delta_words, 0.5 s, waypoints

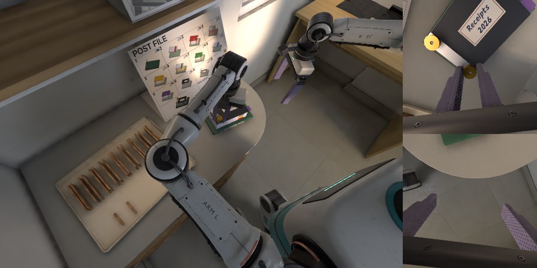R 353 575 510, 0 100 0, -6 0 100, 121. L 98 607 380, 0 100 0, 97 0 -25, 25. Camera 1507, 4 89 45, 100 -5 0

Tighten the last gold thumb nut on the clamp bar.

R up 1 L cw 6 open 15
